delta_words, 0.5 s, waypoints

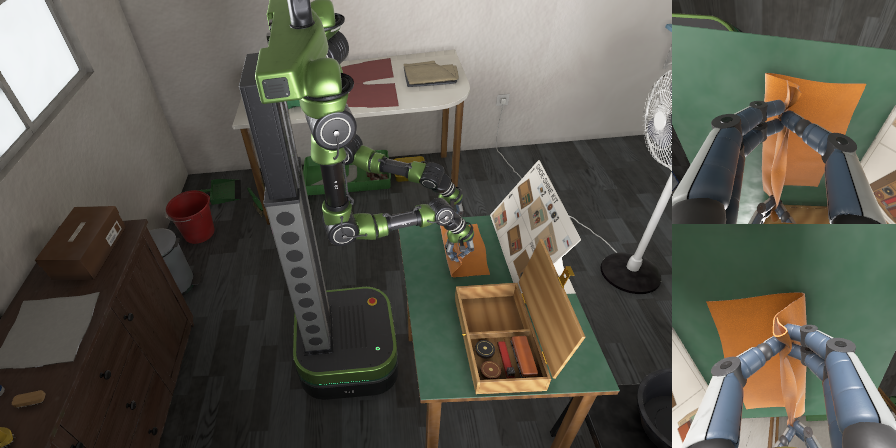R 301 1303 1193, 0 100 0, -100 0 0, 0, tips 0 -6 143, 12 7 145, -12 7 145. L 300 1304 1389, 0 100 0, 100 0 -1, 0, tips 0 6 142, 12 -8 145, -12 -7 145. Base. Camera 2151, -8 67 73, 99 11 0

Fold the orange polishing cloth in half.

R right 42 down 48 near 1 tipright 1t500505498i500496498m500496498 L right 41 down 48 away 1 tipright 1t500497498i500504498m500503498 B500500500
